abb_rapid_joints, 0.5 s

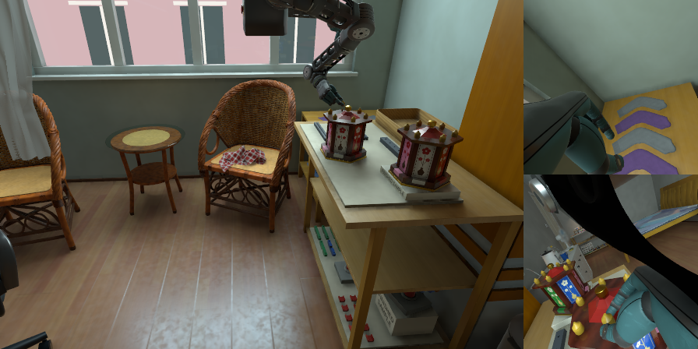R joints 74 -11 -133 93 77 -115 -104, 330 -81 999, 72 -40 -57, -49 -87 -1, 4, tips 15 34 124, 15 62 125, 7 45 62, -10 43 56. L joints -19 79 15 100 54 -59 44, 500 596 1147, 0 0 -100, -87 -50 0, 14, tips 15 -26 124, 15 -68 126, 6 -44 74, -10 -40 66. Torso joints 552. Base. Camera -122 -1437 1375, 7 88 -47, 100 -7 0
T_ROB_R: MoveAbsJ [74.1,-11.4,-133.2,93.0,77.1,-115.1,-103.7], vmax, fine, tool0;
T_ROB_R: g_MoveTo 4.4;
T_ROB_R: Set_thumb [14.6,33.8,124.2];
T_ROB_R: Set_index [15.4,61.8,125.2];
T_ROB_R: Set_middle [6.7,44.7,62.5];
T_ROB_R: Set_ring [-9.9,42.9,55.5];
T_ROB_L: MoveAbsJ [-19.2,79.1,14.9,99.9,53.9,-58.9,44.5], vmax, fine, tool0;
T_ROB_L: g_MoveTo 14.4;
T_ROB_L: Set_thumb [15.0,-26.3,124.3];
T_ROB_L: Set_index [15.4,-67.5,125.6];
T_ROB_L: Set_middle [6.3,-43.9,74.2];
T_ROB_L: Set_ring [-9.9,-39.9,65.8];
Set_torso [552.2];
Set_base [0.0,0.0,0.0];

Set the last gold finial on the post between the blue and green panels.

T_ROB_R: MoveAbsJ [74.1,-11.1,-133.2,93.3,77.2,-115.0,-103.6], vmax, fine, tool0;
T_ROB_R: g_MoveTo 0.0;
T_ROB_R: Set_thumb [14.9,40.8,122.0];
T_ROB_R: Set_index [16.3,55.8,123.2];
T_ROB_R: Set_middle [6.7,44.8,64.1];
T_ROB_R: Set_ring [-9.9,42.9,57.3];
T_ROB_L: g_MoveTo 13.8;
T_ROB_L: Set_thumb [15.0,-25.8,124.3];
T_ROB_L: Set_index [15.3,-67.2,125.6];
T_ROB_L: Set_middle [6.1,-43.6,73.7];
T_ROB_L: Set_ring [-9.9,-39.9,65.9];
